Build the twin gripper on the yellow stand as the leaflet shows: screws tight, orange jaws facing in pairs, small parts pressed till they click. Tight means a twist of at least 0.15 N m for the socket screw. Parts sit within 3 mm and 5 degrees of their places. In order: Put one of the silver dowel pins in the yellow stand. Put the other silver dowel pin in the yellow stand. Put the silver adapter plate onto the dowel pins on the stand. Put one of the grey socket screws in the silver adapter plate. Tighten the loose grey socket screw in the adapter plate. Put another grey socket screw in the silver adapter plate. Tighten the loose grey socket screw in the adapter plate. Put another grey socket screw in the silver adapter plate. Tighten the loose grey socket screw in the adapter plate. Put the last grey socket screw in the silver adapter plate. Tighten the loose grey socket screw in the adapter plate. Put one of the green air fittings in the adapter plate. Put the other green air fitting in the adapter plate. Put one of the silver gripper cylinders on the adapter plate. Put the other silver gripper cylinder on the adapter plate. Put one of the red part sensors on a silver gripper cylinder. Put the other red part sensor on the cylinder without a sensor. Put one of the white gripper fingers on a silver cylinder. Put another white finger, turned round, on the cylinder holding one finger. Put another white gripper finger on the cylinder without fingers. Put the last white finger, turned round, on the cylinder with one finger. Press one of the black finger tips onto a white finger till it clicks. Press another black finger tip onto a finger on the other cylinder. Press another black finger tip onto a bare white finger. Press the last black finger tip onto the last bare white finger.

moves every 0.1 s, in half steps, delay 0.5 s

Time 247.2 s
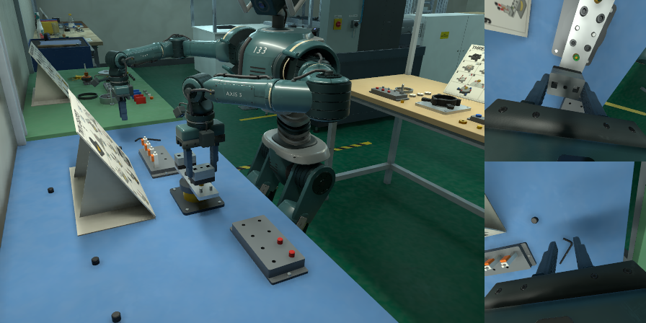C525 R387613596500600500457500590030e434555655 L474606466499600500587501550056e541547430

hold
hold
L501502498500498500500
L503504495
L503512497
L502520499
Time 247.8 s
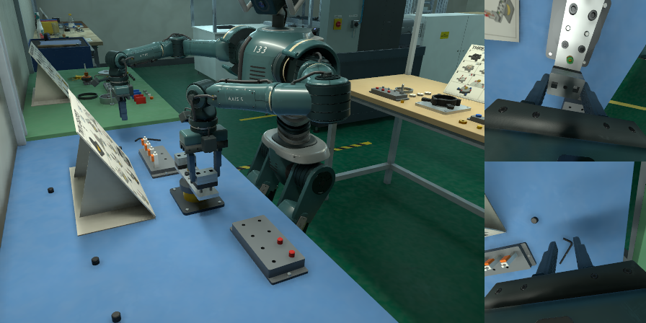C525 R387613596500600500457500590030e434554655 L476610468499600500590500543056e541547430

L500524500
L500522500
L500512500
hold
hold
L500508500500500500515
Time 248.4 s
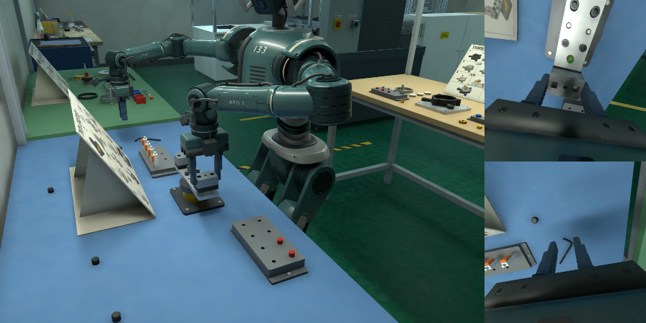C525 R387613596500600500457500590030e434554655 L476613467499600501590500544056e542548430

L500508500500500500509
hold
hold
L500494500
L500486500
L500476500
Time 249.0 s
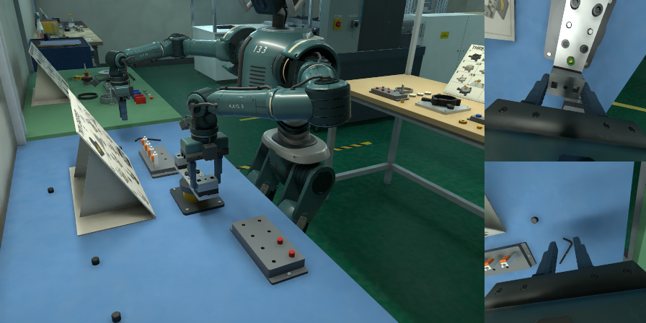C525 R387613597500600500457500590030e434554655 L476615467500600501590500544056e541549430

L500466500
L507462494500500500461
L518464482
L537476464
L558492441
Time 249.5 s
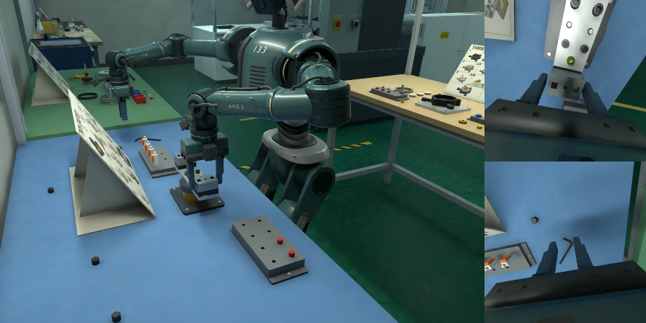C525 R387613596500600500457500590030e434554655 L476615467500600501590500544065e542549430

L573506424
L580516418
L583520415
L582522417
L584522417
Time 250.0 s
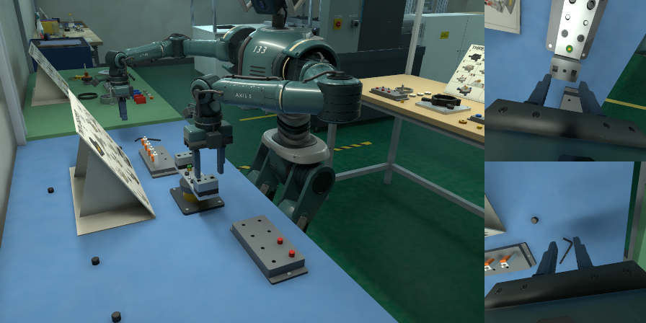C525 R387613597500600500457500590030e434554655 L480606463499600501590500544046e549548430

L583520415e575512540
L580522418e559516537
L576524421
L567530432
L553538447
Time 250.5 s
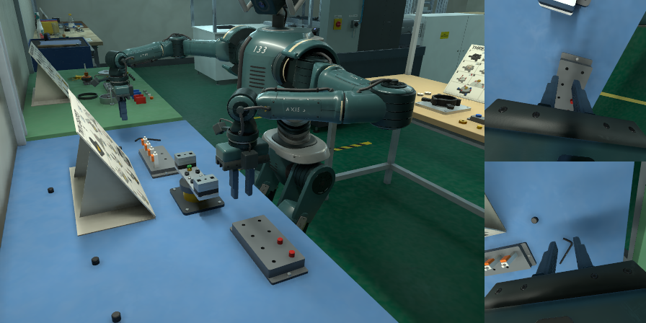C525 R387613596500600500457500590030e434554655 L499609443499600501590500544026e577552436

R500500500 L534540467
L514538485
L505528494
L500514500
hold
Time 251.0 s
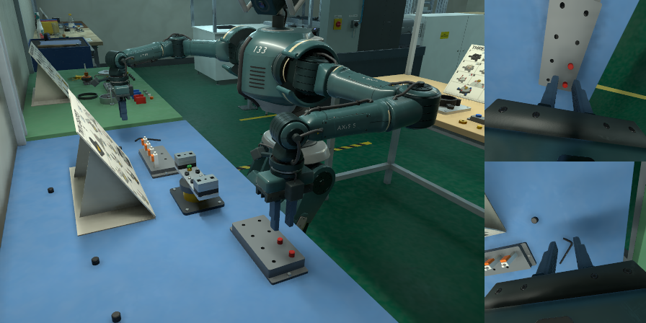C525 R387613596500600500457500590030e434554655 L522616419499600501590501544026e593555446

hold
hold
hold
L497506497
L494514495
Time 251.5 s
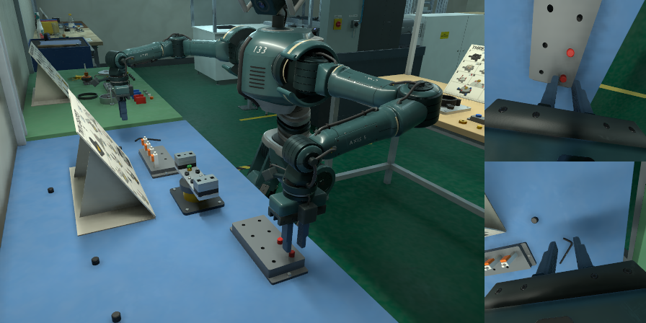C525 R387613596500600500457500590030e434554655 L527625415499600501590501544026e594554446

L495520497
L498518499500500500474
L499510498
hold
hold
hold
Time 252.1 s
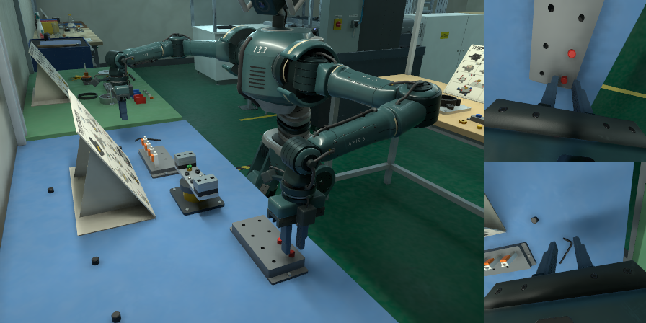C525 R387613596500600500457500590030e434554655 L526626414499600501590500544026e593554445

hold
L500498500
L500488500
L497474503
L489458514
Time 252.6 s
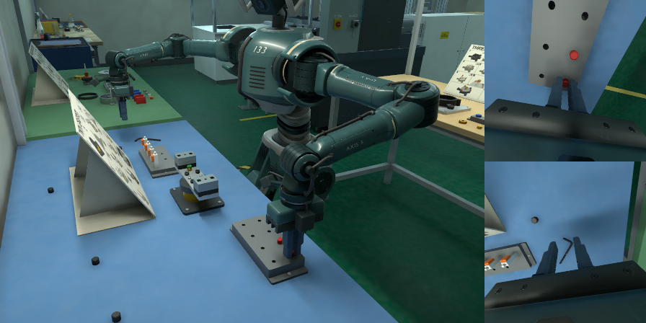C525 R387613596500600500457500590030e434554655 L526629414499600501590500544012e592554445

L477448528
L458450554e488508493
L440458579
L431466590
L426474593
L424476596
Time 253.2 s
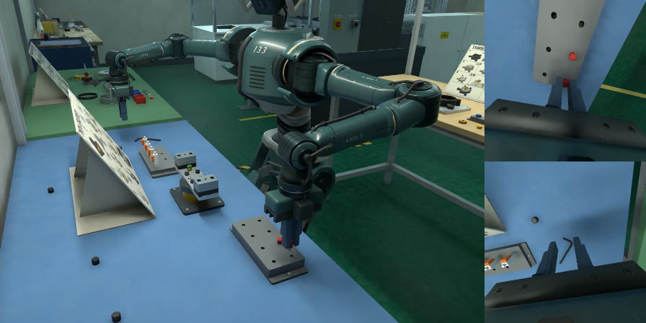C525 R387613596500600500457500590030e434554655 L524622416499600501590501544012e593554445

L426476595
L426476595
L425476598
L427476597e386480476
L427474597e376472485
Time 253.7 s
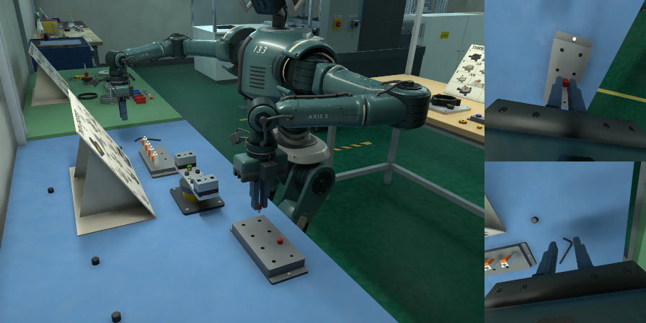C525 R387613596500600500457500590030e434554655 L507612438499600500590500544012e585554440

L426474595e370470497
L426476595e373474507
L425476598e370472520
L426476595
L428480593
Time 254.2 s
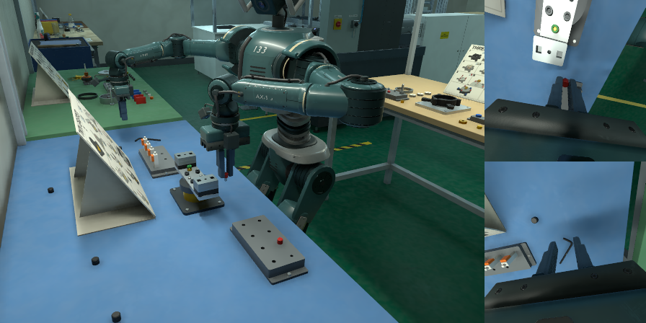C525 R387613596500600500457500590030e434554655 L487605465500600500590500544012e558549431

L433488589
L446508570
L461524551
L478534525
L492536509e489512505
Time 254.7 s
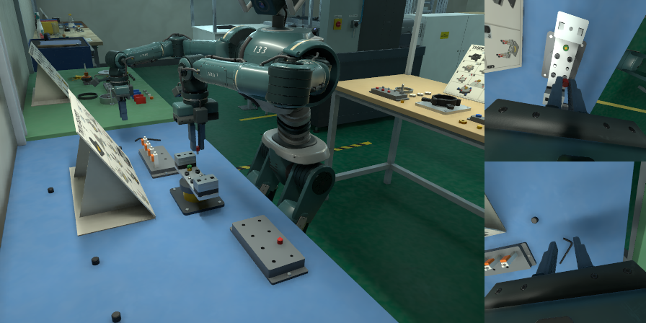C525 R387613596500600500457500590030e434554655 L468598491500600500590500544012e522542435

L498524501
L500508500
hold
hold
L507504502
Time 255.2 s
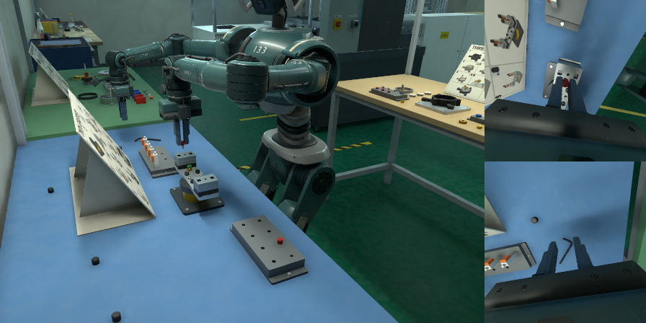C525 R387613596500600500457500590030e434554655 L457603506500600501590500544012e502542445

L510508505
L507512504
L502514501
L500518500
L500518500
L500516500
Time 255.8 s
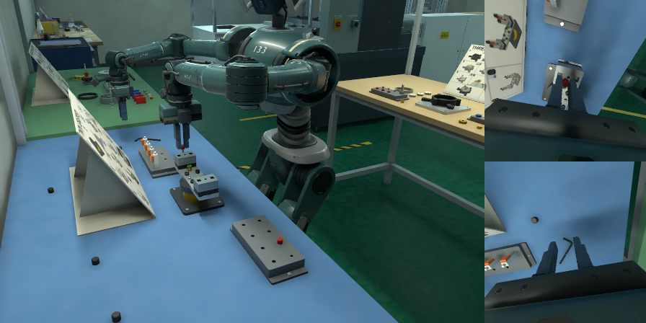C525 R387613596500600500457500590030e434554655 L457605506500600501590500544012e502543445

L500516500
L500514500
L500512500
L500504500
L500498500
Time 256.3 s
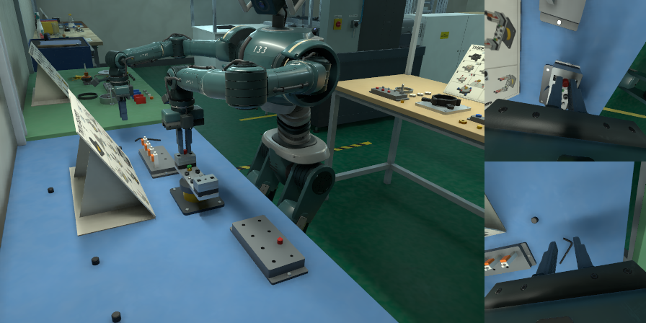C525 R387613596500600500457500590030e434554655 L458609506500600501590500544012e501545445

L500496500
hold
hold
hold
hold
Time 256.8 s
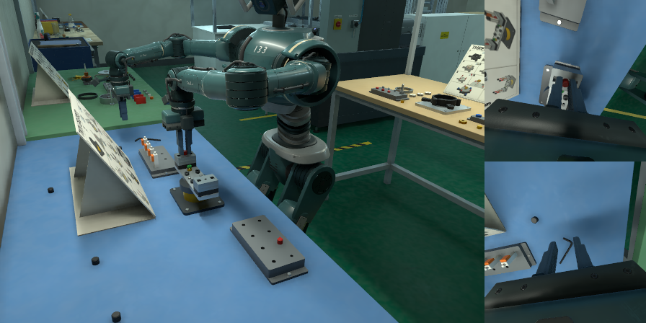C525 R387613597500600500457500590030e434554655 L458610506499600501590500544012e501546445

hold
L500502500
L500508500500500500515
L500508500500500500508
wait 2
L500496500
L500484500
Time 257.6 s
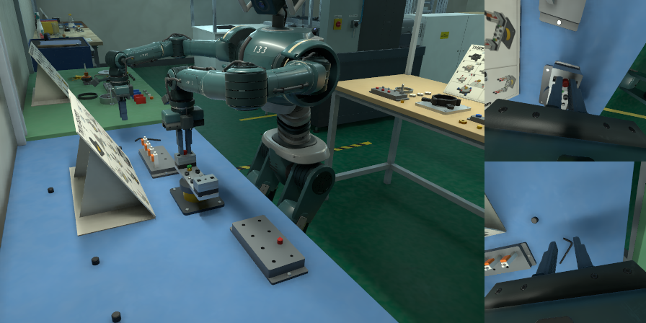C525 R387613596500600500457500590030e434554655 L458609506500600501590500544012e501546445

L501472498500500500506
L512466486
L526466469
L546480444e570488460
L561498423e594496453
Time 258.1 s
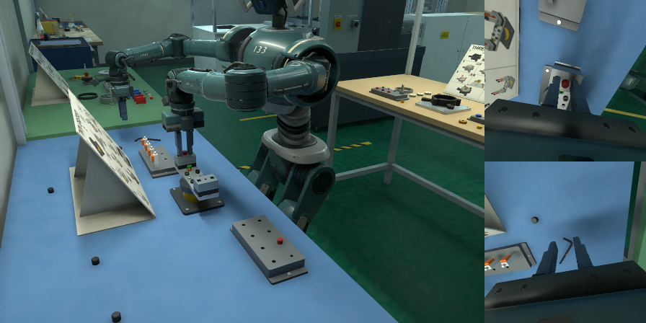C525 R387613596500600500457500590030e434554655 L458611506500600501590500544020e501546445

L571510410
L576516406
L578518404
L576518406
L576518406
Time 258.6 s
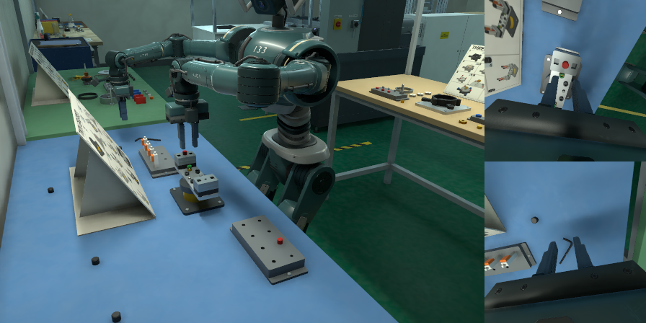C525 R387614597500600500457500590030e434554655 L464603499500600501590500544026e510543440

L576518406
L576518406
L576518406
L576518404
L576518406
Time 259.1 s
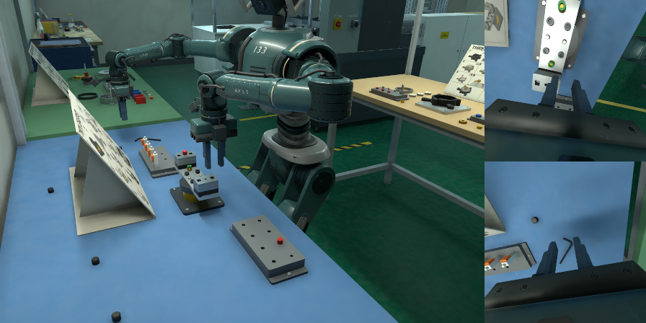C525 R387613596500600500457500590030e434554655 L484607474499600501590500544026e546548430

L573520409e573514543
L570524414e558516539
L557532431
L541538448
L522540470
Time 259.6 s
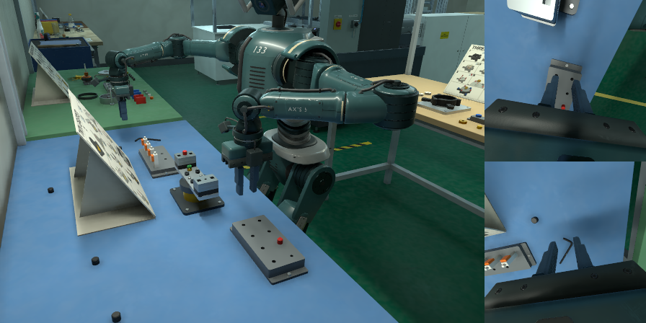C525 R387613596500600500457500590030e434554655 L504612448499600502590500544026e579553437

L507534489
L501522498
hold
hold
hold
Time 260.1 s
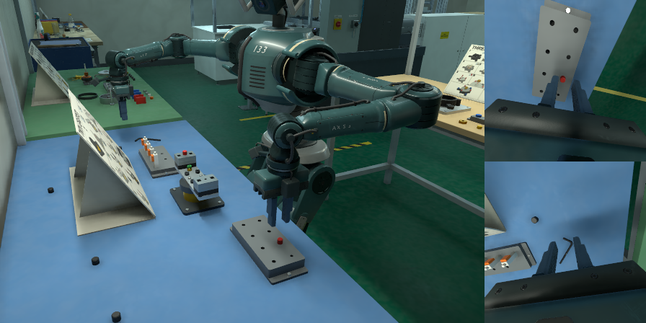C525 R387613596500600500457500590030e434554655 L520618429499600501590500544026e594555446

hold
hold
L498498501
hold
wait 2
L497508497
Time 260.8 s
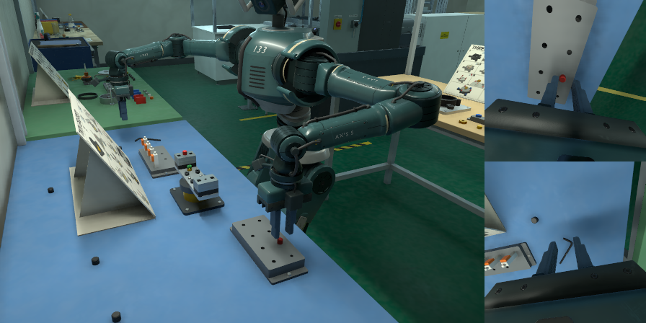C525 R387613596500600500457500590030e434554655 L522624426499600501590500544026e593555446

L493518496
L495522497
L499522498500500500474
hold
L500504500
hold
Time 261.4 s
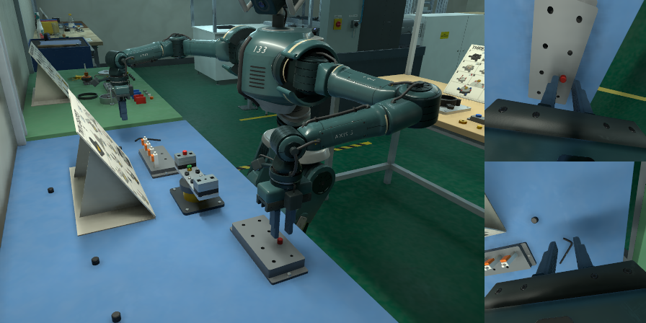C525 R387613596500600500457500590030e434554655 L521624426499600501590500544026e593555445

L500498500
L500490500
L498480501
L488466510
L475454522
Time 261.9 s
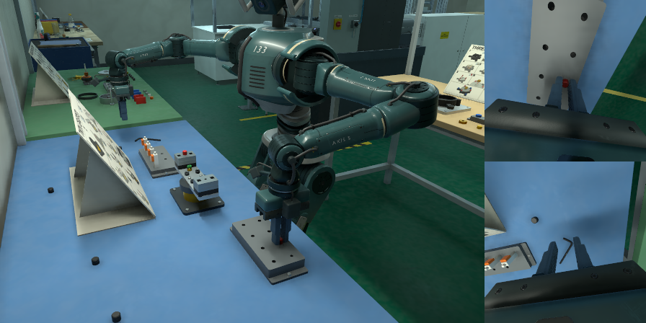C525 R387613596500600500457500590030e434554655 L521629426499600501590500544012e591554444

L452448543
L430446560
L417450573
L413454578
L413458580
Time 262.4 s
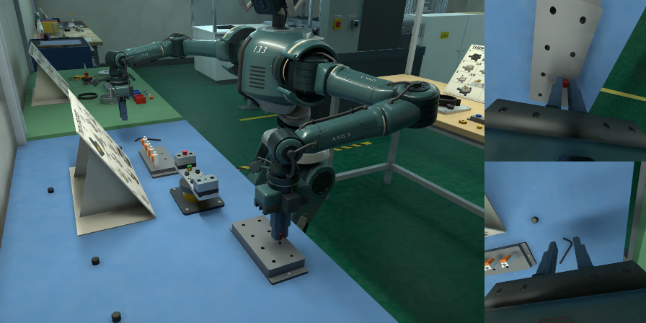C525 R387613596500600500457500590030e434554655 L520624426499600501590501544012e592554444

L413458578
Re498500501 L411458579e384472474
L416466575
L431484562
L449504547
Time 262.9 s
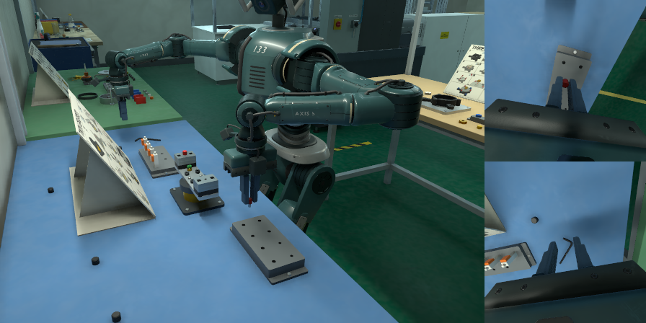C525 R387613596500600500457500590030e434554655 L501610443499600501590500544012e577552436

L473520523
L490530507
L498522501
hold
hold
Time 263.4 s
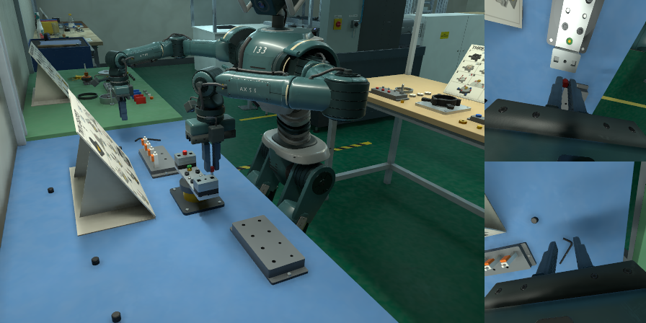C525 R387613597500600500457500590030e434554655 L479601463500600500590500544012e547546430

hold
L503500503
L504502507
L502510506
L501518502
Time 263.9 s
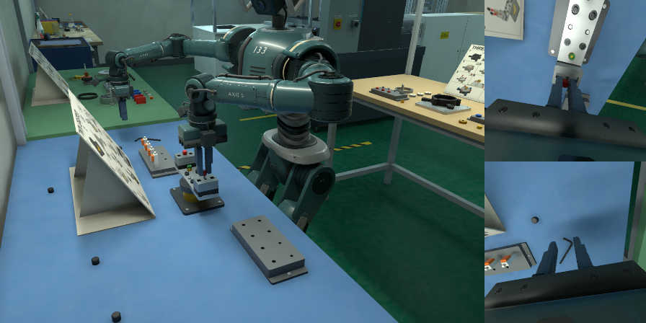C525 R387613596500600500457500590030e434554655 L476606467500600501590500544012e542547430

L500522500
L500522500
L500514500
hold
L500502500
L500494500
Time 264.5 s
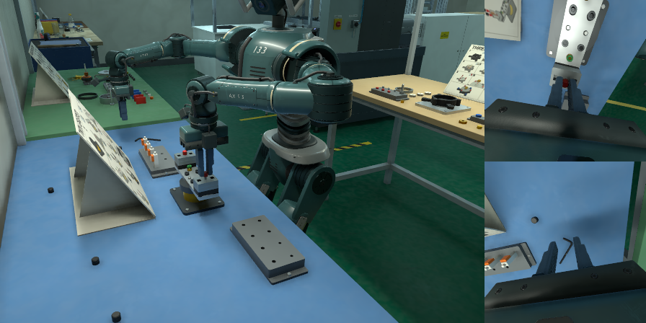C525 R387613596500600500457500590030e434554655 L476608468500600501590500544012e542548430

hold
L500494500
hold
hold
L500504500
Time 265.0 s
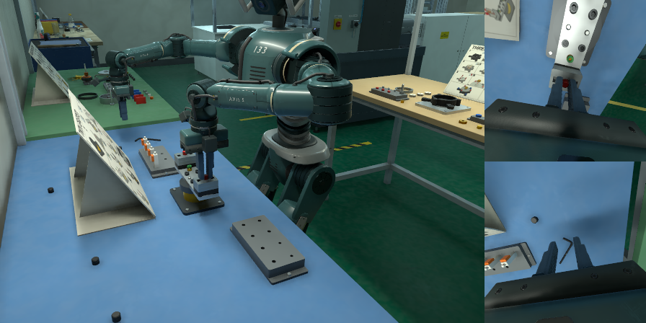C525 R387613597500600500457500590030e434554655 L476610467499600501590500544012e542548430

L500508500500500500515
L500506500500500500508
hold
hold
L500498500
